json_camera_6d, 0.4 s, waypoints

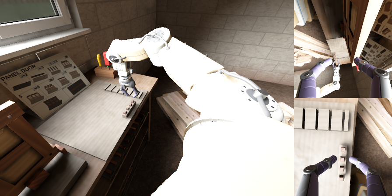R -101 -19 765, 7 59 80, 95 22 -24, 29, tips 0 -23 146, 0 23 147. L -409 113 154, 12 23 97, -92 -34 20, 52, tips 0 34 146, 0 -34 146. Base. Head -54 40. Camera 598, 0 -76 -65
{"right": {"position": [-0.101, -0.019, 0.765], "rotation": [0.318, -0.775, 0.545, 0.946, 0.220, -0.240], "gripper": 0.029, "thumb": [0.000, -0.023, 0.146], "index": [0.000, 0.023, 0.147]}, "left": {"position": [-0.409, 0.113, 0.154], "rotation": [-0.372, 0.912, -0.170, -0.920, -0.339, 0.196], "gripper": 0.052, "thumb": [0.000, 0.034, 0.146], "index": [0.000, -0.034, 0.146]}, "base": [0.000, 0.000, 0.000], "head": [-0.948, 0.701]}

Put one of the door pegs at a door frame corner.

{"right": {"position": [-0.100, -0.010, 0.784], "rotation": [0.322, -0.793, 0.517, 0.943, 0.216, -0.255], "gripper": 0.030, "thumb": [0.000, -0.023, 0.146], "index": [0.000, 0.023, 0.147]}, "left": {"position": [-0.420, 0.049, 0.242], "rotation": [-0.341, 0.938, -0.061, -0.924, -0.323, 0.206], "gripper": 0.053, "thumb": [0.000, 0.035, 0.146], "index": [0.000, -0.034, 0.146]}, "base": [0.000, 0.000, 0.001], "head": [-0.947, 0.701]}
